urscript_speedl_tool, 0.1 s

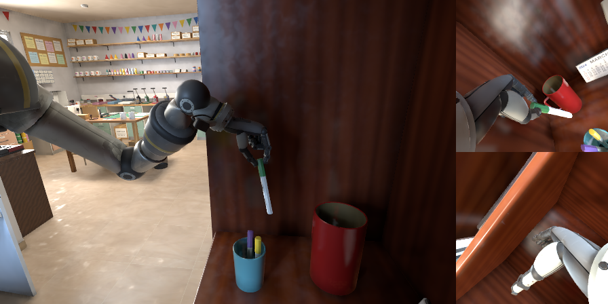R -79 -148 258, 58 -17 79, 76 -22 -61, 81, tips 13 -10 103, 18 89 104, 3 90 105, -11 90 102, -24 88 86. L 66 187 503, 27 96 2, -96 27 -3, 3, tips 13 -28 104, 14 -50 105, 6 -38 53, -8 -36 47, -18 -35 43. Camera 497, -1 31 95, 100 4 0

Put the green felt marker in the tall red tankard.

speedl(in_tool([0.000, 0.000, 0.000, 0.00, 0.00, 0.00]), a=5) # right
rq_move(0) # right
set_thumb([0.000, 0.000, 0.000]) # right
set_index([0.000, 0.000, 0.000]) # right
set_middle([0.000, 0.000, 0.000]) # right
set_ring([0.000, 0.000, 0.000]) # right
set_little([0.000, 0.000, 0.000]) # right
speedl(in_tool([0.042, -0.224, 0.015, -0.08, -0.04, 0.07]), a=5) # left
rq_move(255) # left
set_thumb([0.000, 0.000, 0.000]) # left
set_index([0.000, 0.000, 0.000]) # left
set_middle([0.000, 0.000, 0.000]) # left
set_ring([0.000, 0.000, 0.000]) # left
set_little([0.000, 0.000, 0.000]) # left
